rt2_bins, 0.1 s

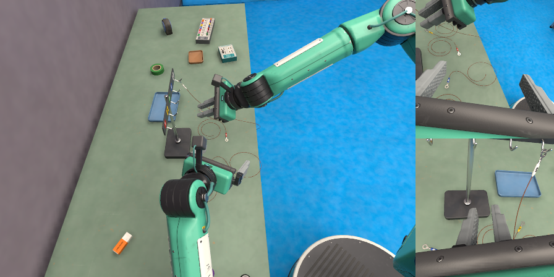R 764 139 167, 70 40 -60, 66 -68 31, 20. L 561 242 224, 29 -80 -53, -94 -35 1, 110. Camera 284 502 816, 47 -37 -80, -68 -73 -7

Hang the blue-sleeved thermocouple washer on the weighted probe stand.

0 125 129 125 127 134 138 208 128 128 128 128 128 128 0
